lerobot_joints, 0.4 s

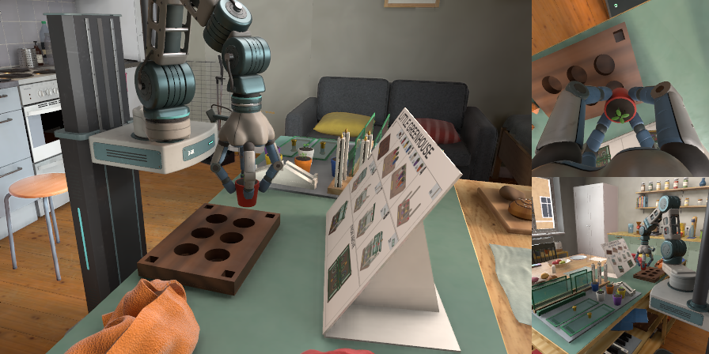R joints 45 -21 7 126 0 47 -54, 451 -241 912, 0 1 -100, 87 49 0, 45, tips 0 -32 157, 32 0 157, 0 32 157, -32 0 157. Torso joints 578. Base. Camera 795 -989 1234, -35 87 -35, 93 38 1
{"j1.pos": 45.2, "j2.pos": -20.7, "j3.pos": 7.4, "j4.pos": 126.3, "j5.pos": -0.4, "j6.pos": 46.5, "j7.pos": -53.7, "grip.pos": 28, "thumb_x.pos": 0.0, "thumb_y.pos": -32.0, "thumb_z.pos": 156.8, "index_x.pos": 31.6, "index_y.pos": 0.0, "index_z.pos": 157.3, "middle_x.pos": 0.0, "middle_y.pos": 31.6, "middle_z.pos": 157.4, "ring_x.pos": -31.8, "ring_y.pos": 0.0, "ring_z.pos": 157.3, "t1.pos": 578.0, "forward.pos": 0.0, "left.pos": 0.0, "turn_left.pos": 0.0}

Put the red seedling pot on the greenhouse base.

{"j1.pos": 46.3, "j2.pos": -20.1, "j3.pos": 10.8, "j4.pos": 126.3, "j5.pos": 0.0, "j6.pos": 42.9, "j7.pos": -55.5, "grip.pos": 19, "thumb_x.pos": 0.0, "thumb_y.pos": -25.4, "thumb_z.pos": 154.4, "index_x.pos": 19.5, "index_y.pos": 0.0, "index_z.pos": 152.8, "middle_x.pos": 0.0, "middle_y.pos": 19.6, "middle_z.pos": 152.8, "ring_x.pos": -18.8, "ring_y.pos": 0.0, "ring_z.pos": 152.4, "t1.pos": 578.0, "forward.pos": 0.1, "left.pos": 0.0, "turn_left.pos": 0.0}
